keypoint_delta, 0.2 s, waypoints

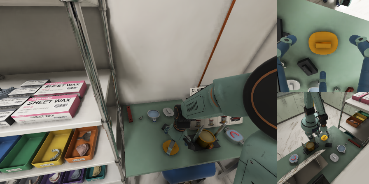R 201 586 302, 1 100 0, -99 1 11, 125, tips 0 -70 146, 61 35 146, -61 35 147. Base. Camera 662, 0 60 80, 100 0 0

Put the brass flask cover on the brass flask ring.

R499514501502501498493499498t500500500i500500500m500500500 B500500500
